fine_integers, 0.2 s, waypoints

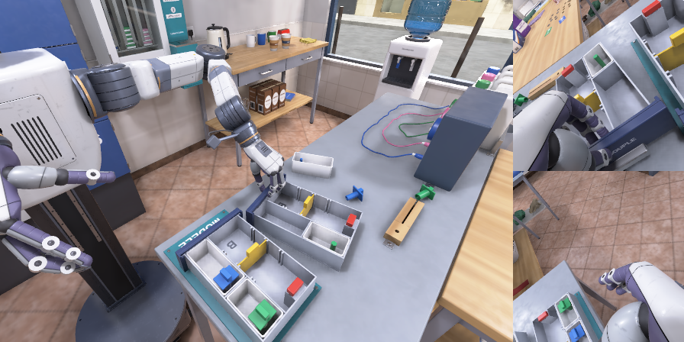R 433 44 1171, 39 73 -56, 67 -65 -36, 96, tips 15 -12 123, 21 106 124, 4 106 125, -13 107 122, -28 104 102. L 406 416 953, 4 0 -100, -98 -18 -4, 11, tips 14 -36 125, 22 -63 126, 3 -62 126, -10 -40 66, -22 -39 60. Base. Camera 744 38 1424, -55 56 -62, 71 70 -1
43307,4405,117091,-22078,-7072,-8872,9600,1493,-1202,12307,2112,10564,12424,394,10633,12532,-1255,10668,12163,-2816,10436,10223,40600,41643,95317,-23860,19943,-480,1106,1398,-3640,12489,2166,-6273,12631,313,-6219,12609,-1005,-4008,6590,-2168,-3883,5962,0,0,0

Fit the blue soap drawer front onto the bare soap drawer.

43298,4388,117095,-22075,-7073,-8874,9600,1492,-1200,12307,2113,10562,12425,393,10631,12533,-1256,10666,12164,-2816,10434,10224,40603,41643,94517,-23846,19936,-494,0,1380,-4770,12117,2106,-5915,12546,398,-5635,12430,-1013,-4016,6591,-2148,-3881,5970,1,-8,0
